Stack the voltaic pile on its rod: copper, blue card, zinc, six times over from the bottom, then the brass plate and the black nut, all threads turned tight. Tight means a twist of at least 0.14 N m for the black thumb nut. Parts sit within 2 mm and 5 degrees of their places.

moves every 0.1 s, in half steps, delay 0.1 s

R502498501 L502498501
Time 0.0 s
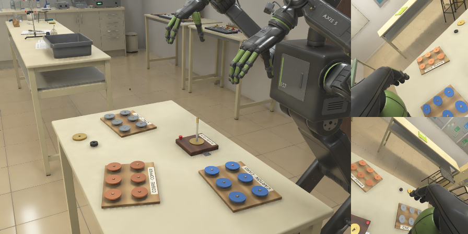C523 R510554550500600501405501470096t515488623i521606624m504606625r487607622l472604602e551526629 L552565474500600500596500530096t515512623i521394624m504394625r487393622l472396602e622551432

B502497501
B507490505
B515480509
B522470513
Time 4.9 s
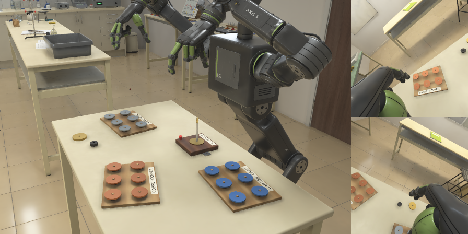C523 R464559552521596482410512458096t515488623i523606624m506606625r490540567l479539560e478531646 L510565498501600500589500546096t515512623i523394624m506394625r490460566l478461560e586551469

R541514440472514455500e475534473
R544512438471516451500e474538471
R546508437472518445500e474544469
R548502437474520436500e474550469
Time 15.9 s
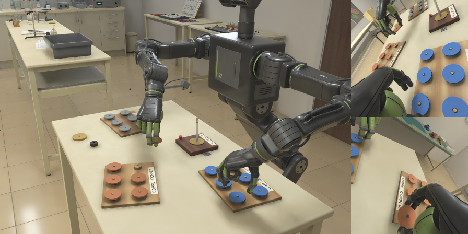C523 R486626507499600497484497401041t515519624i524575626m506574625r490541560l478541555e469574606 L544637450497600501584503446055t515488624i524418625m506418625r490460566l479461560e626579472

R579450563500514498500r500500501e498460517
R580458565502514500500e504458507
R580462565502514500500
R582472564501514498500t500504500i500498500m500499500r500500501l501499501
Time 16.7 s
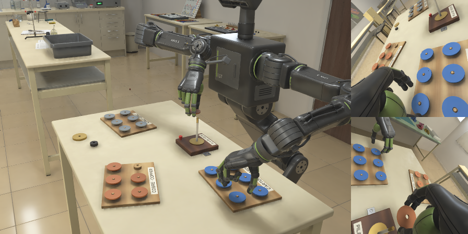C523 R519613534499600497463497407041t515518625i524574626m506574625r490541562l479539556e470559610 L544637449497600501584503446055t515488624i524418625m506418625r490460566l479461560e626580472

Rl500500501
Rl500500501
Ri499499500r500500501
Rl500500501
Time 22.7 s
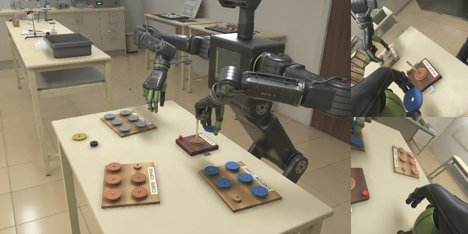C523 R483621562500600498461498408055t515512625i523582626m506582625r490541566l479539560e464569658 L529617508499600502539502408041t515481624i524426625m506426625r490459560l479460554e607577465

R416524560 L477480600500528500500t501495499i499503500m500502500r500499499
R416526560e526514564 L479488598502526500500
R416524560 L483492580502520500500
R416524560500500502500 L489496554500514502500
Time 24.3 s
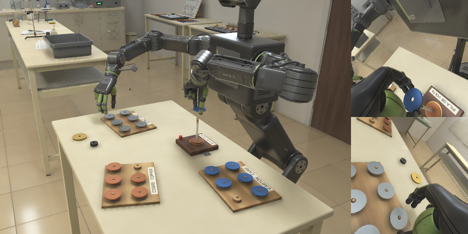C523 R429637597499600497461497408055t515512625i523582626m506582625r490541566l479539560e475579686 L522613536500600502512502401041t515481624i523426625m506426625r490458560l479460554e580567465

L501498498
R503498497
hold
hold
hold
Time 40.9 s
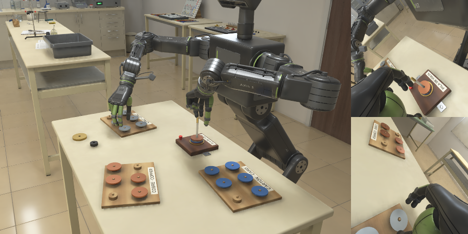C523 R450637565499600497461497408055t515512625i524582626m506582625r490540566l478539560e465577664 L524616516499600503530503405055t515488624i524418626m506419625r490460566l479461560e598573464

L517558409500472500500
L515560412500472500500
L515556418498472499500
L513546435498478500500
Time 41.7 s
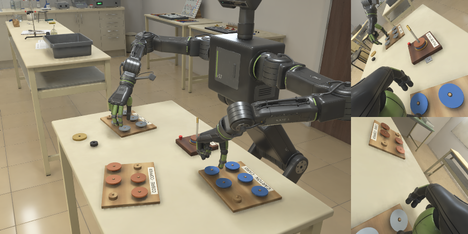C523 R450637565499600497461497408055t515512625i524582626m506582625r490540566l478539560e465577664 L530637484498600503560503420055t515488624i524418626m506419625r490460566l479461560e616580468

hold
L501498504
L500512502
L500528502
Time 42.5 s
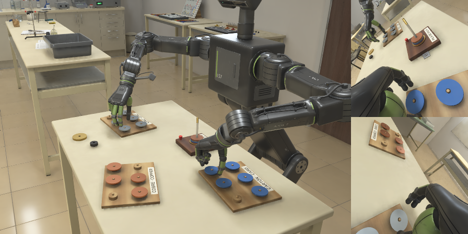C523 R450637565499600497461497408055t515512625i524582626m506582625r490540566l478539560e465577664 L530644485498600502560503420053t515487624i524419626m506420625r490460566l479461560e615581467

L500500502t500496500i500505500m500504500
Lt500498500i500502500m500501500
Lt500496500i500503500m500502500r500500498l500500498
L502496501t500495500m500502500r500500497l501500497
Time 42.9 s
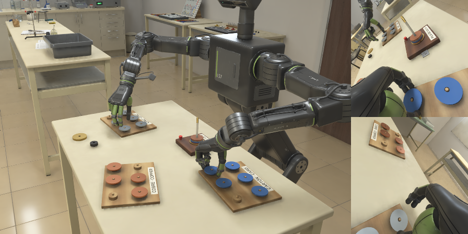C523 R450637565499600497461497408055t515512625i524582626m506582625r490540566l478539560e465577664 L530645484498600502560503420043t515483624i524424626m506425625r490460566l479461560e614581467

L502492501i499503499r500500497
L500486502t500495499i499504499m500503499r500500497l501500497
L501474504
L500462508t500494499r500499498l500499498
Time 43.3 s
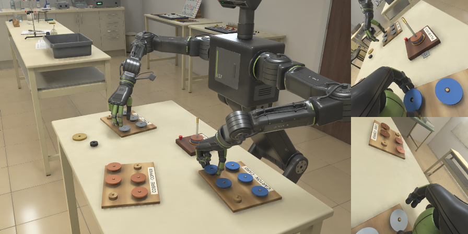C523 R450637565499600497461497408055t515512625i524582626m506582625r490540566l478539560e465577664 L530643484498600502560503420041t515482624i524425625m506426625r490460562l479461556e615581467

L498452525500506500500m500502500e495488497
L495446547500514500500e484486496
Re501498498 L490440566500522500500e473486492
Re502502500 L489440579500524500500e463486491
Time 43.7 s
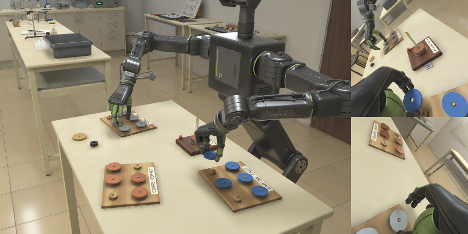C523 R450637565499600497461497408055t515512625i524582626m506582625r490540566l478539560e465577664 L529632491498600502554503416041t515482624i524425625m506426625r490459561l479460555e614579467

L486438586500526500500r500499499
L488440592500528500500
L488448592500528500500
L486454594502526500500e427470495
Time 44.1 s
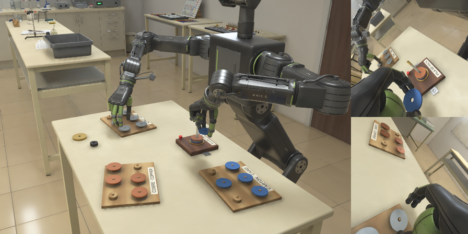C523 R450637565499600497461497408055t515512625i524582626m506582625r490540566l478539560e465577664 L525620510499600502536502407041t515482624i524425625m506426625r490459560l479460555e604575465

L485466598502526500500e418468500
L487476596500526500500
L489486581500522500500
L492494558502514500500
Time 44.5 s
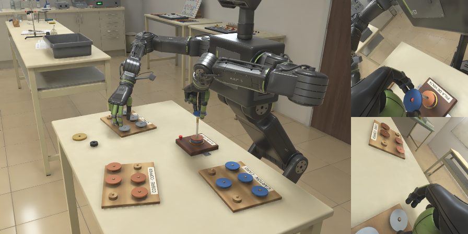C523 R450637565499600497461497408055t515512625i524582626m506582625r490540566l478539560e465577664 L522613530500600502517502401041t515482624i524425625m506426625r490459560l479460555e587569464

L497498530
hold
L504498501500500502500
hold
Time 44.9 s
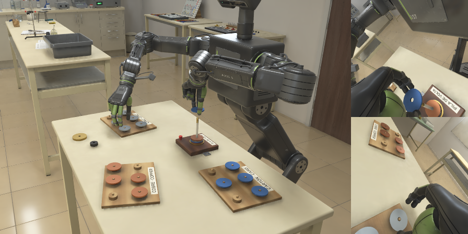C523 R450637565499600497461497408055t515512625i524582626m506582625r490540566l478539560e465577664 L521613536500600503513503401041t515482624i524425625m506426625r490459560l479460555e579568465

L502500500
L500514498
L501526498
L504528499
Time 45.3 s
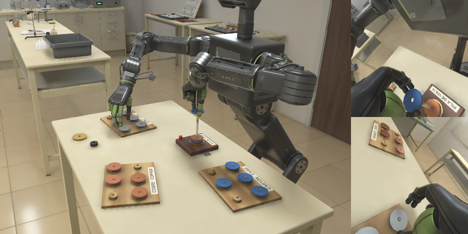C523 R450637565499600497461497408055t515512625i524582626m506582625r490540566l478539560e465577664 L521615535499600503512503401041t515482624i524425625m506426625r490459560l479460555e580569465

L502524500
L499516502t502494499i500503500m500503499
L497510505
L499506504
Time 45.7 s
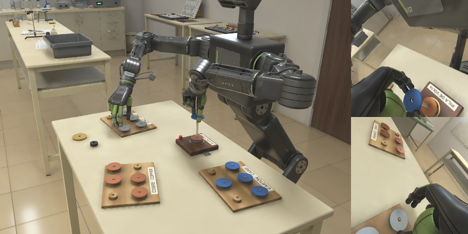C523 R450637565499600497461497408055t515512625i524582626m506582625r490540566l478539560e465577664 L521620535499600503512503401041t516482624i524425625m506426625r490459560l479460555e580571465

L502502501
hold
Lt499495500
hold
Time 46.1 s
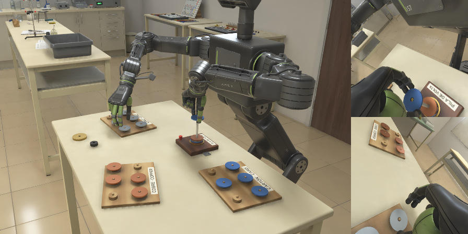C523 R450637565499600497461497408055t515512625i524582626m506582625r490540566l478539560e465577664 L521621535499600503512503401041t516482624i524425626m506426625r490459560l479460555e579572465

hold
R504512501 L502518500
R507528502e499506494 L502542500e500514498
R507534502 L502558501t500495499m500502500e496518499
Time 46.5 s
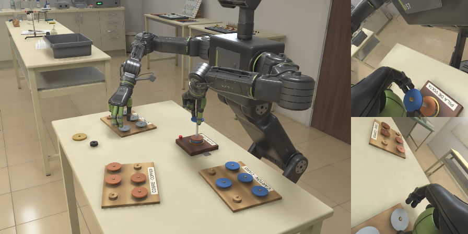C523 R450639565499600497461497408055t515512625i524582626m506582625r490540566l478539560e465578664 L521624535499600503512503401041t515482625i524425626m506427625r490459560l479460555e579572465

R502528501t500507500i500495500m500495500 L500566502t500496499i500502500m500501500r499500501e492520500
R502518501 L500562500l500500501
R502506500i500495500m500495500 L500548500t500498500r500500501
Rt500501500i500499500m500499500 L502528501t500499500i500501500m500501500r501500500
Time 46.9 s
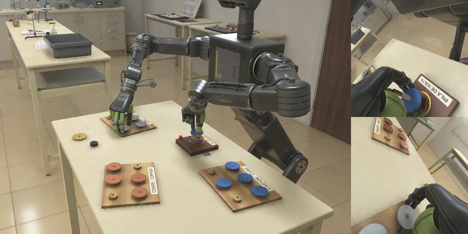C523 R451644565499600497461497408045t515517625i524577626m506578625r490540566l478539560e465580664 L521637535500600503512503401041t516482624i524425626m506426625r490459561l479460555e578577465

Rt500505499i500497499m500498499r500500498l501500499 L502510501t500501500i500499500m500499500r501500499l500500499
Rm500498499r500500497l501500497 Lt500503500i500497500m500497500r500500499
R500496502t500505499r500500497 L500494500t500505500i500495500m500495500
R500492502i499497500m500498500r500500497l500500497 L502474500t499506500i499494500m500493500r500500502l500500502
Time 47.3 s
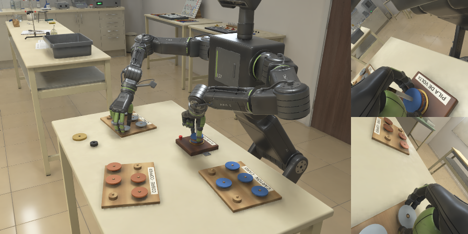C523 R451645565499600497461497408041t515520624i524576625m506576625r490540564l479540558e465580663 L521640535499600503512503401045t516484624i524423626m507424625r491459560l478460555e578578465

R502486501r500500497 L502448501t499504500m500495500r499500503l501501504
R504474501r500501498l500501498 L502418501
R508462500m500498500r500501498 L502400500r500500502l500500502e505458503
R525456492 L495406487500496500500r500500502l500500502
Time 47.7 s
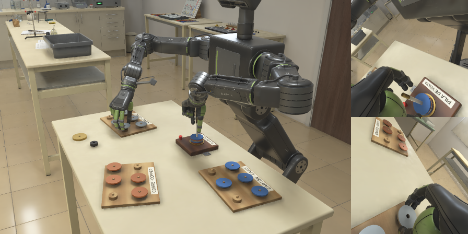C523 R451641565499600497461497408041t515520624i524575625m506576625r490541561l479540555e465579664 L521627535499600503513503401055t515488624i523418626m507418625r490459563l479461558e579575465

R547454482 L485422473500490500500
R569456471 L481456466500486498500
R584460465 L480484462500486498500r500501501
R590460463e491474449 L474498455500484500500
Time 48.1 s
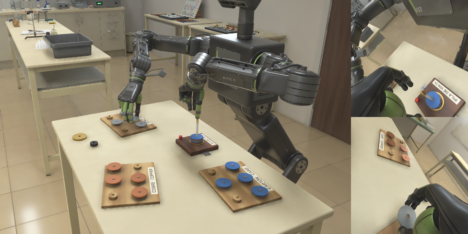C523 R463632560499600497461497408041t515519624i523575625m506575625r490541560l479541555e464575661 L517613529499600502520502402056t515489624i523418626m507418625r490459565l479461560e582569465

R592460463 L468506444500480500500r500501501
R592458465 L458514430500472500500
R590460465 L451522417500466500500
R592460465 L447528410500466500500e506506499
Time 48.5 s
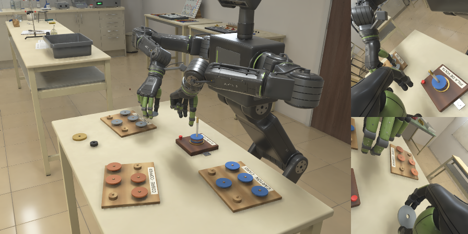C523 R482623553499600497461497408041t515519624i523575625m506575625r490541560l479541554e463569650 L509616515499600503538503407056t515489624i523418626m507418625r490460566l479461560e584571464

R592460465 L447530410498466500500
R592464465e512462415 L445530413499464502500
R594470464500500498500e517466411 L448530414499464502500
R594478464e524470407 L448530414498466500500
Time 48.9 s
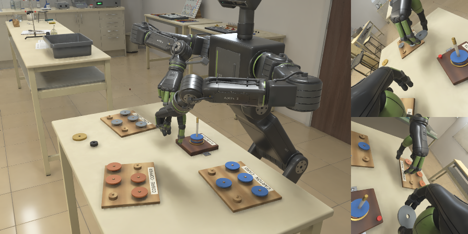C523 R502616545499600498461497408041t515519624i523575625m506575625r490541560l479541554e464562632 L497623494498600503561503421056t515489624i523418626m507418625r490460566l479461560e584573464

R589484468 L446530415500466500500
R572488474 L443530413500464500500
R551494483 L446530415498466500500
R527496493 L446530416498466500500
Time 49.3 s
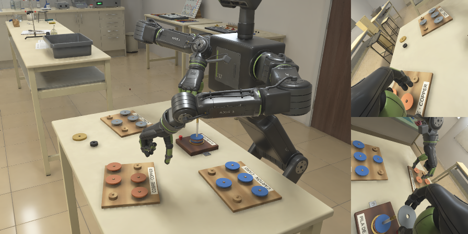C523 R519613538499600498461498408041t515519624i523575625m506575625r490541560l479541554e470557613 L486630474499600502579503439056t515489624i523418626m507418625r490460566l479461560e578575465

L447528420499466502500e453512512
L457522436499472502500
R501498504 L470514456498482500500
L485506481500490500500
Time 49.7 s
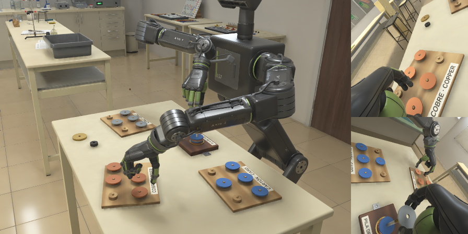C523 R521613537499600498461497408041t515519624i523575625m506575625r490541560l479541554e471556610 L476636457498600501591502459056t515489624i523418626m507418625r490460566l479461560e568578467

L497500497
L500496502499500502500
hold
hold
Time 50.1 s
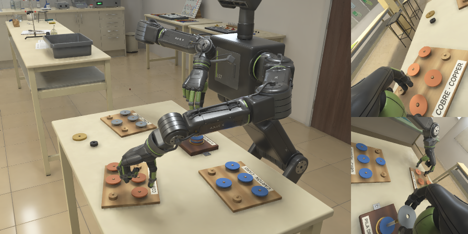C523 R522613537499600498461497408041t515519624i523575625m506575625r490541560l479541554e472556610 L475637455497600501592503461056t515489624i523418626m507418625r490460566l479461560e566579468

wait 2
R499498504 L501496506
L500496506
hold
L501496504
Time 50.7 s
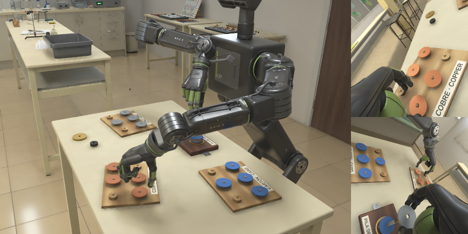C523 R521613537499600498461498408041t515519624i523575625m506575625r490541560l479541554e471556610 L474637456497600501592503461056t515489624i523418626m507418625r490460566l479461560e566579468

hold
hold
R505512503
R507528504
R507530504
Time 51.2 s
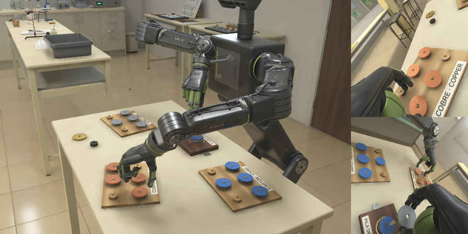C523 R521614537499600498461498408041t515519624i523575625m506575625r490541560l479541554e471557609 L474637456497600501592503461056t515489624i523418626m507418625r490460566l479461560e566579467

R503522503
R499516502
R496510501
R499504502
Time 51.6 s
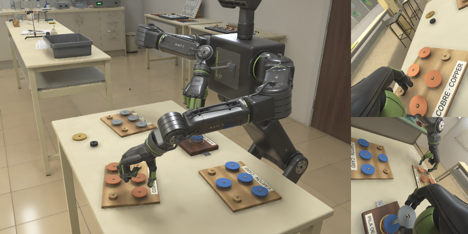C523 R522620537499600498461498408041t515519624i523575625m506575625r490541560l479541554e471561608 L474637456497600501592503461056t515489624i523418626m507418625r490460566l479461560e566579467

R500502502
hold
hold
hold
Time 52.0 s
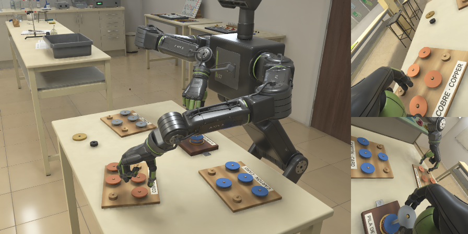C523 R522621537499600498461498408041t515519624i523575625m506575625r490541560l479541554e471562608 L474637456497600501592503461056t515489624i523418626m507418625r490460566l479461560e566579467

R501516504 L503512497
R500538502e501520489 L504526491
R500558502e499530488 L504534493
R500564502 L503530497t500495500i500504500m500505500
